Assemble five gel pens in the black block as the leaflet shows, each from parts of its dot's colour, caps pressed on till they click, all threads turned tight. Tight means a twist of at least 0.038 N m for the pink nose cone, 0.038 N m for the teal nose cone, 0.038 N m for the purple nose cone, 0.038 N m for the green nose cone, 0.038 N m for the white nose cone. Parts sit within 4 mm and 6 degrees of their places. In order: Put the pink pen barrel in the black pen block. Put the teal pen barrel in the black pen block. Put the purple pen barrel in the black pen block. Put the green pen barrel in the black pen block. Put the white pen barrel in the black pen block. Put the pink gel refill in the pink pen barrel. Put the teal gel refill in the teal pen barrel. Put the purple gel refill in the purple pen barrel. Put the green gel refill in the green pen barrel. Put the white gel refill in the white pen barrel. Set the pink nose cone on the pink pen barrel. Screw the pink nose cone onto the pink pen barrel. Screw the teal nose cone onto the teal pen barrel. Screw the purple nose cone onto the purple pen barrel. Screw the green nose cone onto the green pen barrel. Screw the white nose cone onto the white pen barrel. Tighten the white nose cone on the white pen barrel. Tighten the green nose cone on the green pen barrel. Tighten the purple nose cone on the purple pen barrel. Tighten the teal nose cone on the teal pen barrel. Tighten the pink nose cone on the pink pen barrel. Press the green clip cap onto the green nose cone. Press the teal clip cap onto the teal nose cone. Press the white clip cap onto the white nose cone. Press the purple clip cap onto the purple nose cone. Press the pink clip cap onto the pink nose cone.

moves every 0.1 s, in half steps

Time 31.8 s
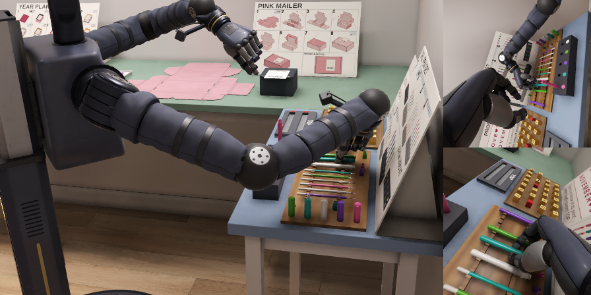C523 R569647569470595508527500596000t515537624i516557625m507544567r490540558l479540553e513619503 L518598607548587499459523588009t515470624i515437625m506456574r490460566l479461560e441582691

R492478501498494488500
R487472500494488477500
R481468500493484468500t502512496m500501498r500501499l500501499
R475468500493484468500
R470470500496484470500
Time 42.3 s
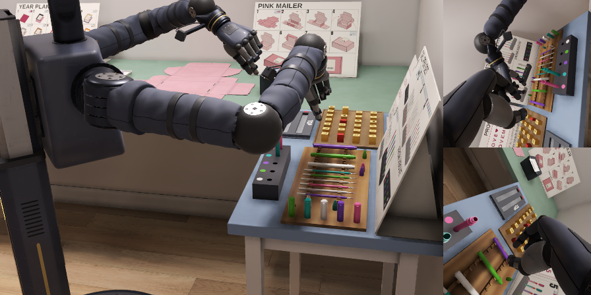C523 R558622583526597502497499600006t515532624i516562625m506544574r490540566l478539560e513593489 L518598607548587499459523588009t515470624i515437625m506456574r490460566l479461560e441581691

R557534525500516530500
R555538523500516530500
R552540522502516529500
R548544522502516529500
R541544515504516528500
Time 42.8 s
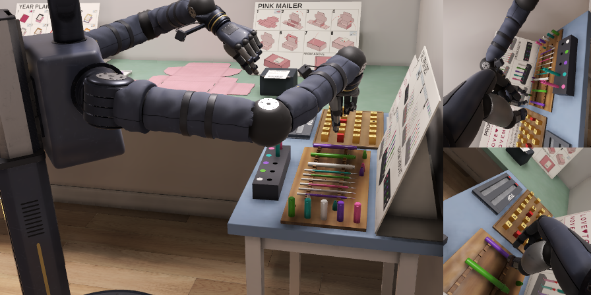C523 R571634590497600501512500599006t515532624i516562625m506544574r490540566l478539560e520597506 L518598607548587499459523588009t515470624i515437625m506456574r490460566l479461560e441581691

R526532508503512520500
R509512501501506508500 L499500498
R499500498
hold
hold
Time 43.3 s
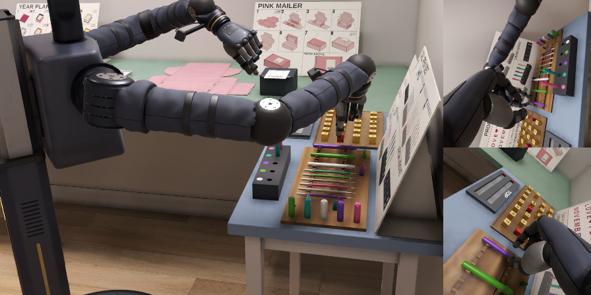C523 R573637590490599502516500599006t515532624i516562625m506544574r490540566l478539560e521599511 L518598606548587499459523588009t515470624i515437625m506456574r490460566l479461560e441581691

R501500502 L501500502
hold
hold
hold
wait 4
R508506504504506511500
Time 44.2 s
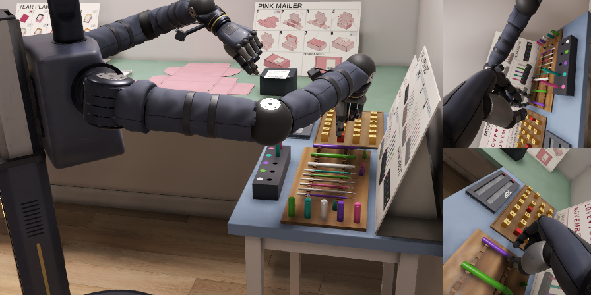C523 R573637590489599502517500599006t515532624i516562625m506544574r490540566l478539560e521599511 L518598607548587499459523588009t515470624i515437625m506456574r490460566l479461560e441581691

R514516504506512523500
R512526504505514528500
R509526501504512524500 L500500500
R504516501503508514500
R500504500
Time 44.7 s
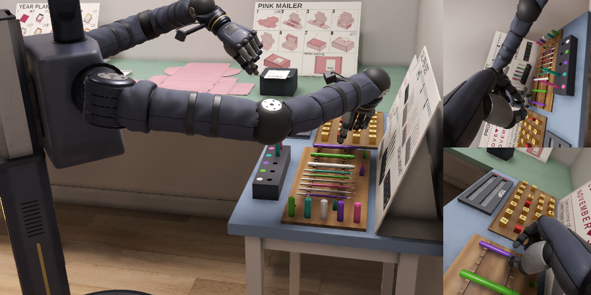C523 R575642591471595508527500596006t515532624i516562625m506544574r490540566l478539560e521602519 L518598607548588499459523588009t515470624i515437625m506456574r490460566l479461560e441581691

hold
R500498500500500500500
hold
hold
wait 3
R499500498
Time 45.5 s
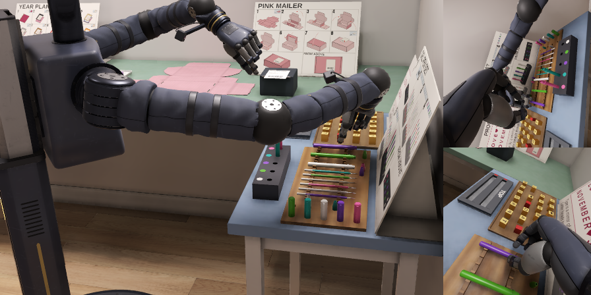C523 R575642591471595508527500596006t515532624i516562625m506544574r490540566l478539560e521602519 L518598607548587499459523588009t515470624i515437625m506456574r490460566l479461560e441581691

hold
hold
hold
R498510501
R497520499501500502500
